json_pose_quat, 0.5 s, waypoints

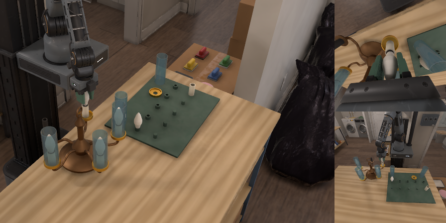R 340 -192 185, 0 0 -100, 17 98 0, 32. Base. Camera 1190 -1239 1259, -33 69 -64, 87 49 9
{"arm": {"position": [0.340, -0.192, 0.185], "rotation": [0.000, 0.087, 0.996, 0.000], "gripper": 0.032}, "base": [0.000, 0.000, 0.000]}

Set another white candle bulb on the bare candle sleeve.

{"arm": {"position": [0.340, -0.192, 0.183], "rotation": [0.000, 0.219, 0.976, 0.000], "gripper": 0.043}}
